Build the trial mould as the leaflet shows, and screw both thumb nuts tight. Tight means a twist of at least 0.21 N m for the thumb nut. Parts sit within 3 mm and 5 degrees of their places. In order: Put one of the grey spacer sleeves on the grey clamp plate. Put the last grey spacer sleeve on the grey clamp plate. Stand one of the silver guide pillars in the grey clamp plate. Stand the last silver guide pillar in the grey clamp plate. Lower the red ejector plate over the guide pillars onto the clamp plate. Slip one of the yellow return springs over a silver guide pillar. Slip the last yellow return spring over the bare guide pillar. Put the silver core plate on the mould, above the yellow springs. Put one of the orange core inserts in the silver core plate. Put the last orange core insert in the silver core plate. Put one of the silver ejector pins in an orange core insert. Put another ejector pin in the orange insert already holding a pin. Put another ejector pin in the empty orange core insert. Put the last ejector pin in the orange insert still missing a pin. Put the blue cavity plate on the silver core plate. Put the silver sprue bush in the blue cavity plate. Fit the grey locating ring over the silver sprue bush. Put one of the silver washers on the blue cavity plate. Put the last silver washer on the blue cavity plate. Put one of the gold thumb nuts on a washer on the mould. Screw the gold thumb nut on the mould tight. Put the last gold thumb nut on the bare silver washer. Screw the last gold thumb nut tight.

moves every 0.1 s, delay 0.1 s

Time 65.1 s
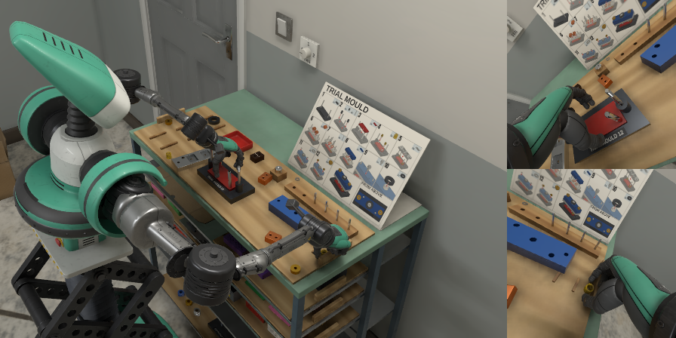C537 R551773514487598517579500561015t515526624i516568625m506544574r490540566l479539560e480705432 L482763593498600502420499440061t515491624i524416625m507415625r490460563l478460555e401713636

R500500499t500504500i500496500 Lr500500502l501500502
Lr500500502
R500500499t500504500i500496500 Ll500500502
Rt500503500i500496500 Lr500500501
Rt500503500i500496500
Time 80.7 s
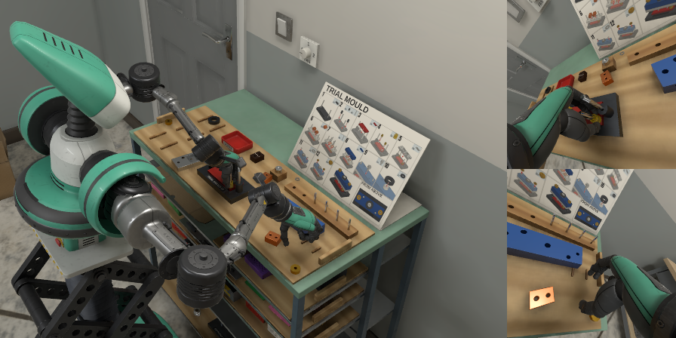C537 R533764516500600500595500530053t515513624i524581625m506581625r490540566l478539560e477703429 L485766582499600504454503411012t515469625i524441626m506443626r490457556l478458551e420701621

L500470500t500505500i500495500m500495500
L499457502500499500500t500509500i500491500m500487499r500502504l500501501e496480502
L493453511500493500500t500513500i500487500m500484499r500501504l500502505e491468504
L486459523500486501500t500516500i500484500m500482499r500502507l500502504e485460506
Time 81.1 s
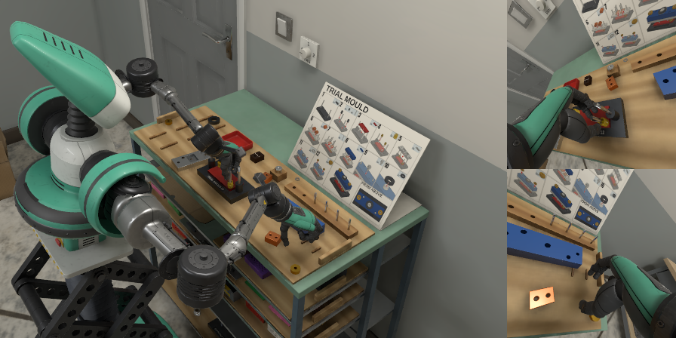C537 R533764516500600500595500530053t515513624i524581625m506581625r490540566l478539560e477703429 L485754582499600504454503411022t515473625i524435625m506437626r490458557l478459551e418696622

L477472536499478500500t500518500i500482500m500482500e479459509
L471485546499472500500t500514500i500486500m500486500r500501505l501501503e474463510
L468493551499468500500t500507500i500491500r500500502l501501503e473465508
L468496552499467500500r500500502e472468506
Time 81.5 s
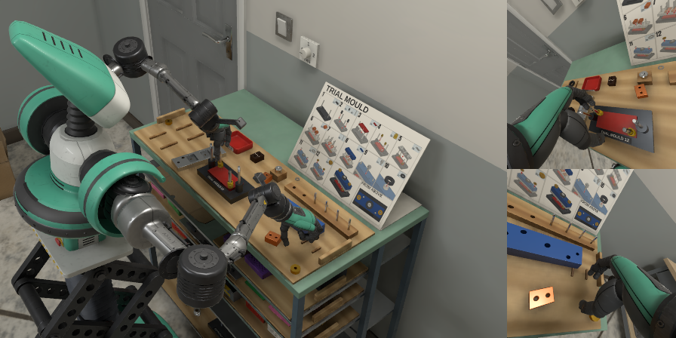C537 R533764516500600501595500530053t515513624i524581625m506581625r490540566l478539560e477703429 L477742595499600502480502402063t515493625i524415626m506415625r490460564l478461556e410680625

L468498551499467499500l500500502e472476508
L468506549499468500500e476494513
L473521542500473500500e484509515
L479539533500479500500e494519513
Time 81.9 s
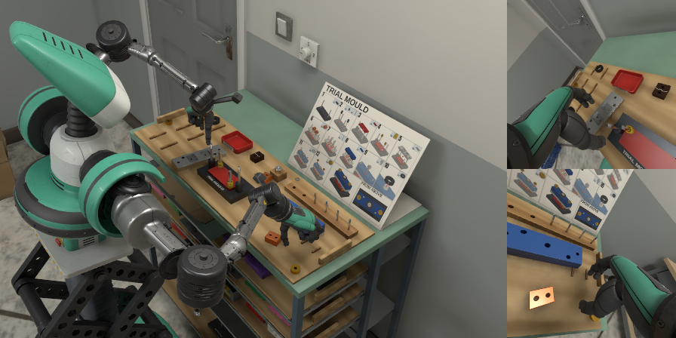C537 R533764516500600501595500530053t515513624i524581625m506581625r490540566l478539560e477703429 L464742615500600500525500403069t515495625i524411626m506412625r490460566l478461559e399671629

L486551523500485500500e502524510
L490552516500490500500e505523507
L493543509500494500500e506521505
L496530504e504519504
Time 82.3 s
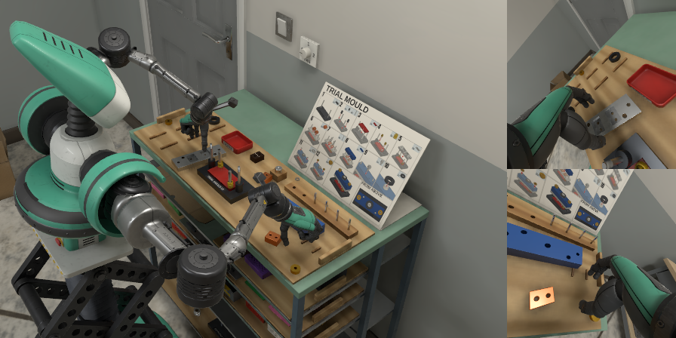C537 R533764516500600500595500530053t515513624i524581625m506581625r490540566l478539560e477703429 L457760626500600499547499412069t515495625i524411626m506412625r490460566l478461559e398680634

L498515501e502513503
L499506500
hold
hold
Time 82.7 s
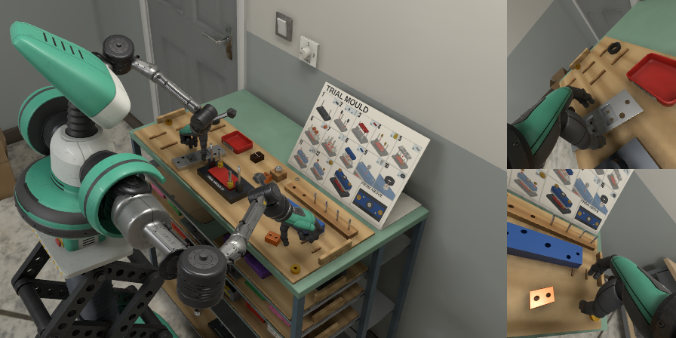C537 R532764516500600500595500530053t515513624i524581625m506581625r490540566l478539560e477703429 L456768627500600499549499413069t515495625i524411626m506412625r490460566l478461559e399685635

hold
L500500500500499500500
hold
hold
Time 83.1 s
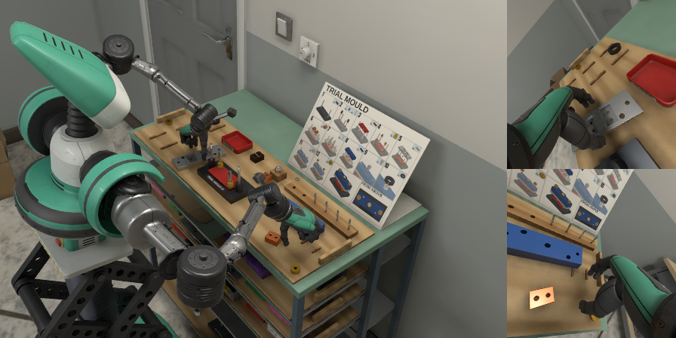C537 R532764516500600500595500530053t515513624i524581625m506581625r490540566l478539560e477703429 L456768627500600499550499413069t515495625i524411626m506412625r490460566l478461559e399685635

hold
L500506500501500499500t500497500i500504500m500505500
L500513499
L500515499t500497500i500504500m500505500
L500513500t500497500i500504500m500505500
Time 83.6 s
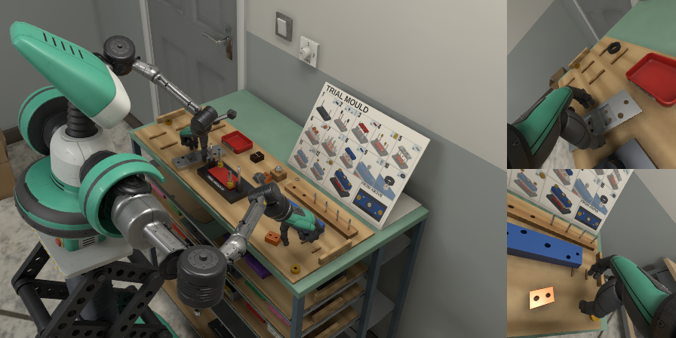C537 R532764516500600500595500530053t515513624i524581625m506581625r490540566l478539560e477703429 L457771627501600500550500413063t515493625i524414626m506415625r490460566l478461559e400687635

L500507500t500497500i500504500m500505500
L499503500t500497500i500504500m500505500
Lt500497500i500505500m501500500
Lt500501500i500505500
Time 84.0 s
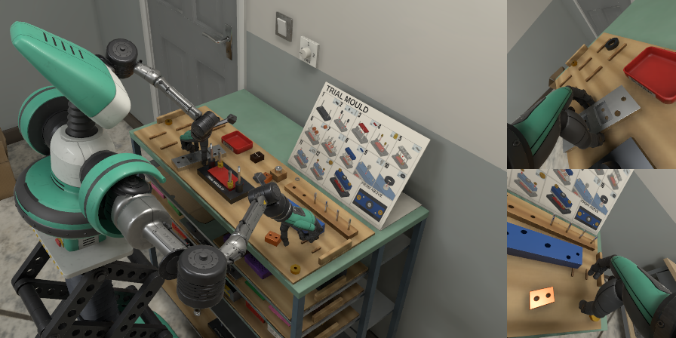C537 R532764516500600500595500530053t515513624i524581625m506581625r490540566l478539560e477703429 L456774627501600500550500413056t515490625i524419626m506419625r490460566l478461559e401689635

Li499500500m500501500
Lt500491499i499504499m500506499r500500499
Lt501480498i499509499m499511498r500500497l501499498
Lt501473496i499513498m500513497l501499497
Lr500500497
Lt502473495i499515498m500515497r500500497l501500498
